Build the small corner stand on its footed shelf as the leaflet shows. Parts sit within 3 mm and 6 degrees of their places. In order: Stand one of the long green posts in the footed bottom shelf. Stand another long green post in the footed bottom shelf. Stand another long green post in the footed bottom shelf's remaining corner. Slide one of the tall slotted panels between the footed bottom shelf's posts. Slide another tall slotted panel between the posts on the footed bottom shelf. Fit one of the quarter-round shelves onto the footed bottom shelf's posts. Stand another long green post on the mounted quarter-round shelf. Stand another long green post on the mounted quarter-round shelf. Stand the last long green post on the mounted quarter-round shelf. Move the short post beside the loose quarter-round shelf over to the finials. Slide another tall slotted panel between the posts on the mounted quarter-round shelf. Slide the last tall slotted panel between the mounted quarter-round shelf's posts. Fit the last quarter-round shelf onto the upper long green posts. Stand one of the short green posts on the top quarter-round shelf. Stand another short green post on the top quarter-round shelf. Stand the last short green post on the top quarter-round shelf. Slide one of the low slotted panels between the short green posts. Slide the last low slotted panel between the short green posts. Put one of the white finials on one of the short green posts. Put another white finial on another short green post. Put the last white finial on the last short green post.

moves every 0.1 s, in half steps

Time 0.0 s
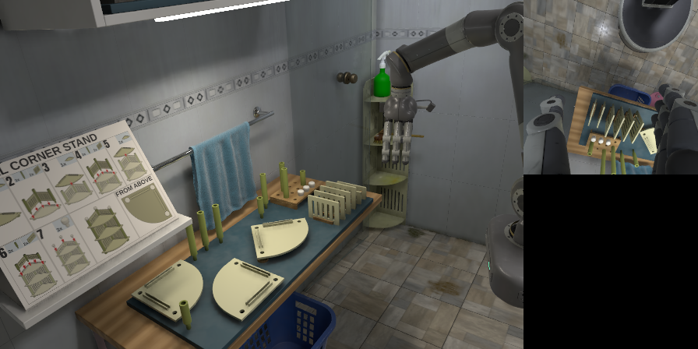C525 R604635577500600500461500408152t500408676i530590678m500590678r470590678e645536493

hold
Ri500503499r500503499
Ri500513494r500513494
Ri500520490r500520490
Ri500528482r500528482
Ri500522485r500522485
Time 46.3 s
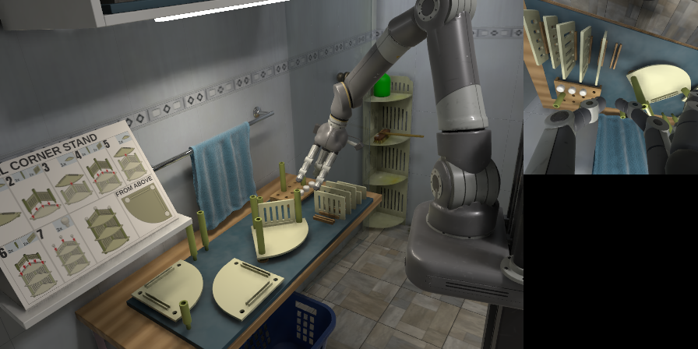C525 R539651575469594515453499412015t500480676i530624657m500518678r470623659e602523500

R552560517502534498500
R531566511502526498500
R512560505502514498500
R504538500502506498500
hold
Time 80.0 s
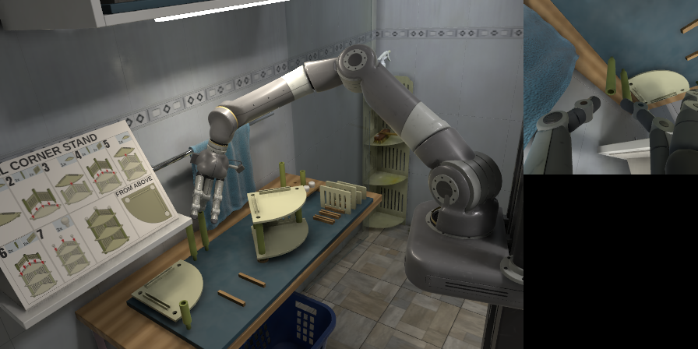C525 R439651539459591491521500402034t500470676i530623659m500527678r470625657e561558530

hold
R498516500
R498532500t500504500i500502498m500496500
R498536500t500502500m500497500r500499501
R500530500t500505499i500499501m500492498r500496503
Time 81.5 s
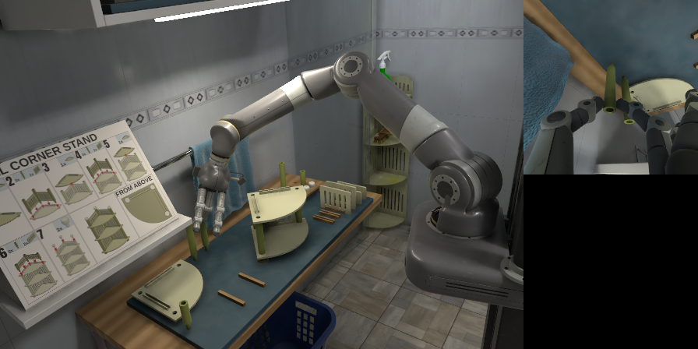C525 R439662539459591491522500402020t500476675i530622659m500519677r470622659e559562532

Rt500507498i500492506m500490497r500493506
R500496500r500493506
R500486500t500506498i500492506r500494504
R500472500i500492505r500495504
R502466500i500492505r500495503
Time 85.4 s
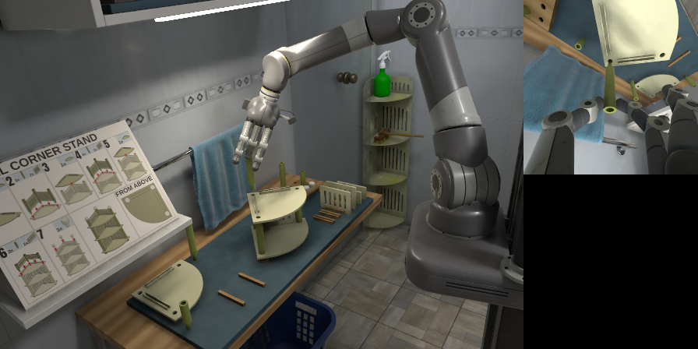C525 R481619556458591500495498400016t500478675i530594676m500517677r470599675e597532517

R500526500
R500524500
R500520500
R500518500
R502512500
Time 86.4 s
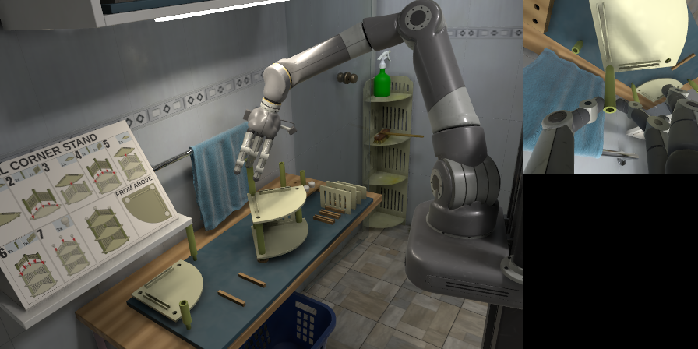C525 R481627556457590500495498400016t500478675i530594676m500517677r470599675e597534519

R500516500t500503499m500495498
R500514500t500501500m500498500
Rt500499500m500501500
Rt500498500m500502500
Rt500496500m500503500
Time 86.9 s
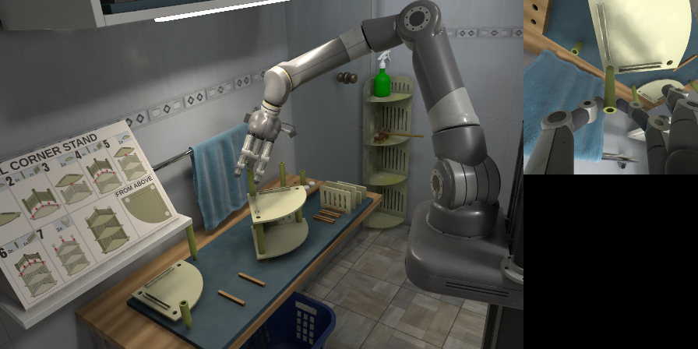C525 R481629556457590500495498400019t500476675i530594676m500519677r470599675e596534520

Rt500495500m500504500
Rt500494500i500514493m500507500r500512492
Rt500496500i500520489m500507500r500519488
Ri500522487r500520487
R500492500i500516489r500514489
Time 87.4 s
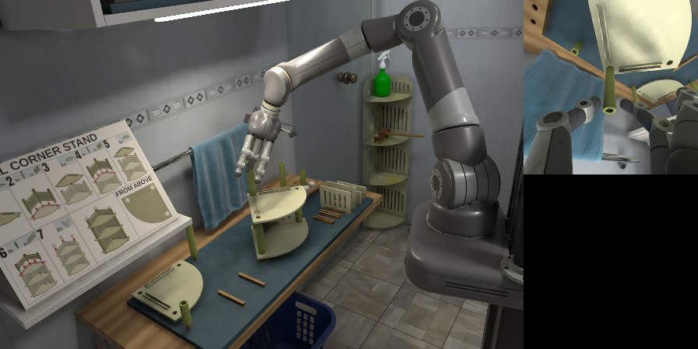C525 R481629556458591500495498400033t500471675i530615665m500527678r470618663e596534520

R500468500i500511491r500507494
R503448506500502500500i500507494r500505496
R510440523500504500500
R518452545500510500500r500505496
R527484572500518500500
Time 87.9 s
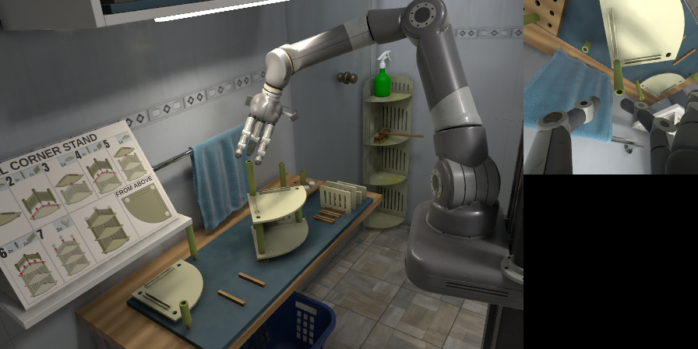C525 R484617563457590503490498401034t500470675i530624657m500527678r470624657e598532517

R534512589500524500500
R536530593500528500500
R536536591502530500500r500502498
R534538585502528500500
R534540587502528500500
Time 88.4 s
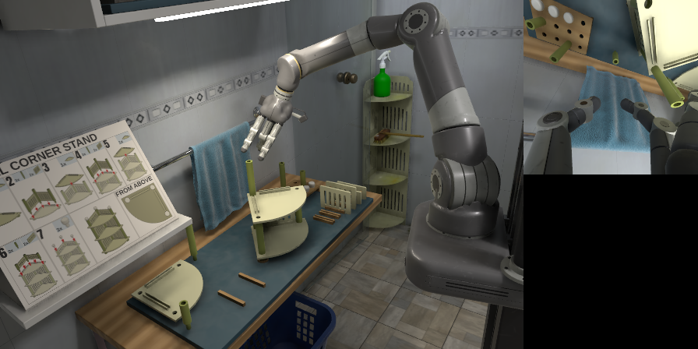C525 R494626588460591513464498407034t500470675i530624657m500527678r470623659e599536523

R536540589502530498500
R534540587502530500500
R532544584504528500500
R532550584504528500500
R531558580502528500500
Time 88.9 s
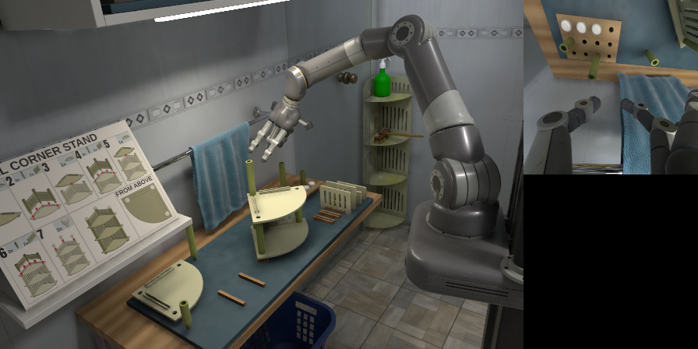C525 R503638613466591524440499420034t500470675i530624657m500527678r470623659e595543530

R526562566502524500500
R518562545502516498500
R508550523502508500500
R503526508
hold
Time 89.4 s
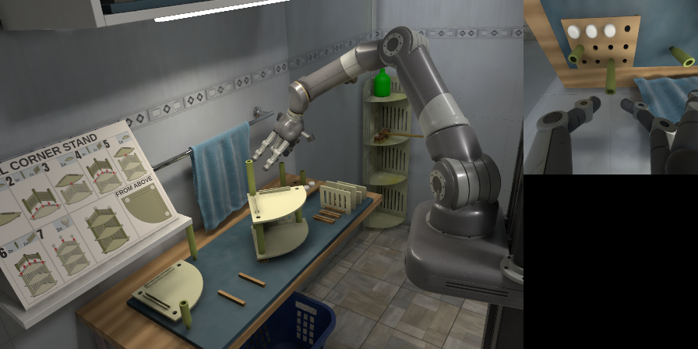C525 R507651621468591528432499426034t500470675i530624657m500527678r470623659e592550536

hold
hold
R500516500
R500532500t500503500m500497500r500502498e499514512
R498536500t500504500m500496500e499516512
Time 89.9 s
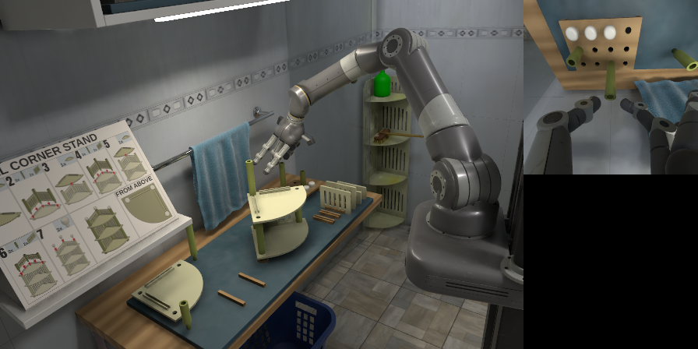C525 R507654621469591528432500426033t500471675i530624657m500527678r470623659e592551537

R500530500e497512508
R500528498t500501500i500499500r500502498e497510506
R500524498t500504499i500497503m500493498r500499500e497508506
R500516500t500501500i500501499m500499500r500503497e498506504
Rt500503499i500498502m500495499r500502498e498502502
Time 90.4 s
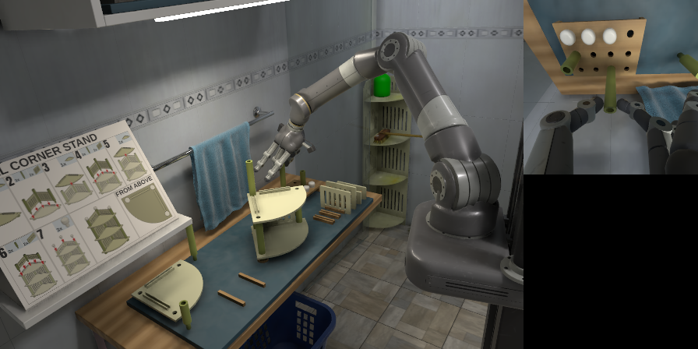C525 R507661621469591528432500426022t500475675i530623658m500521677r470619662e591554539

Rt500500501i500501499m500501501r500506495
Rt500502499i500500499m500496499r500503497
Rt500503501i500504496m500498501r500505495
Rr500503497
Rt500499500m500501500
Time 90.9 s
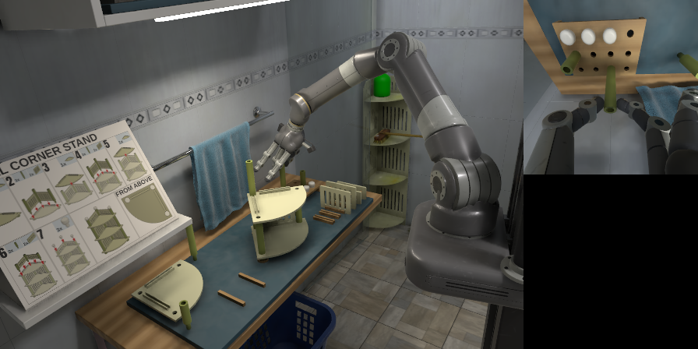C525 R507661621468591528432500426019t500477676i530620661m500520678r470620661e591554539

Rt500501499i500503497m500496498r500503497
Rt500504498i500498501m500491496r500498501
R500498498t500506498i500494504m500490497r500494505
R500486498t500507498i500494505r500494505
R500472500i500496503r500495503
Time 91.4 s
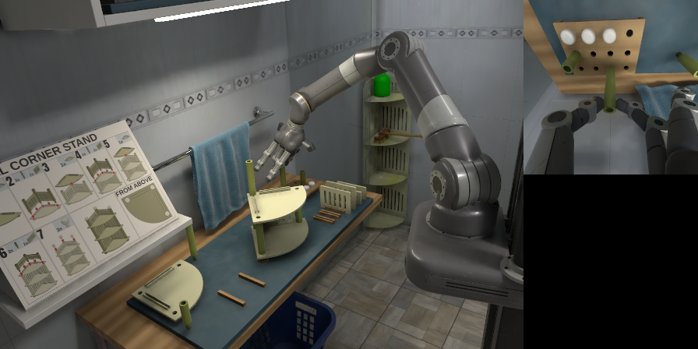C525 R507659621468591529432500426017t500477675i530610669m500517677r470613667e591553539

R500464500i500498501r500496503
R500466500m500491497r500496502
R500478500r500494504
Ri500502498r500496502
R500500502r500495503
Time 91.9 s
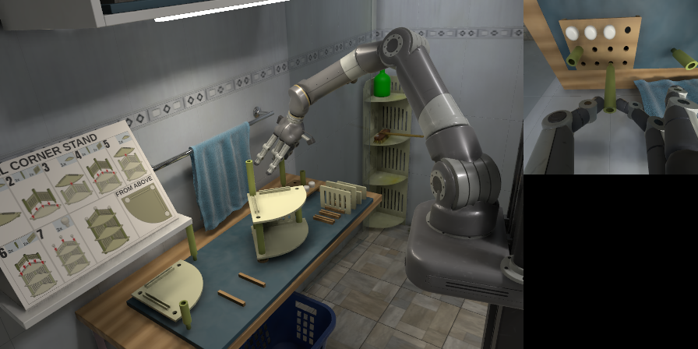C525 R507653621468591528432500426017t500477675i530603673m500517677r470606671e592551537

hold
R500496498r500496502
R504478480m500492497
R508458459500502500500m500493498r500497501
R511444439500506500500t500505499r500497501
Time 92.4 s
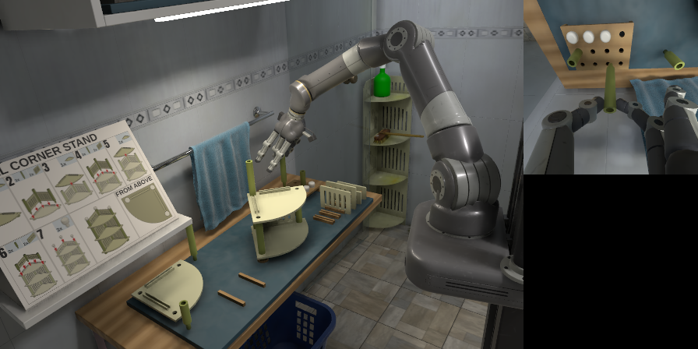C525 R508647615469590529431500427017t500477675i530602674m500518677r470600674e593546533

R511442425500508500500r500497501
R513444417500508500500r500496502
R514446412498508500500r500496502
R514448414498508498500r500497501
R514448414498508498500
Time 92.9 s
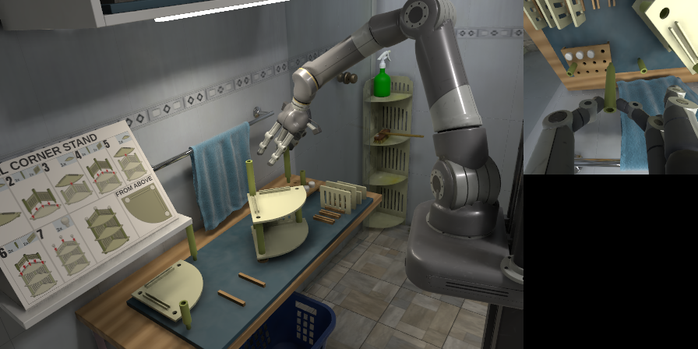C525 R512632593471590532426500433017t500477676i530602674m500518677r470594676e597529512

R514448412498508500500
R516448412498508500500
R514450412498506500500
R512454413496506498500
R513462419496506498500
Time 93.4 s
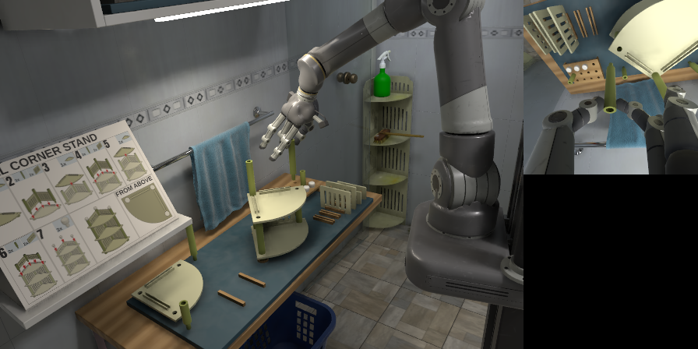C525 R516619569472590533421499438017t500477676i530602674m500518677r470594676e599518485

R512472429498504500500
R508488455
R502500482
R500504498498500498500
hold
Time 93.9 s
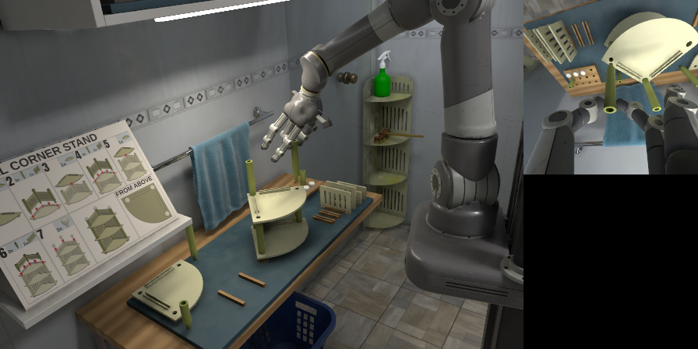C525 R517617561473590533420499439017t500477676i530602674m500518677r470594676e599516472

hold
hold
hold
hold
hold
R500508502
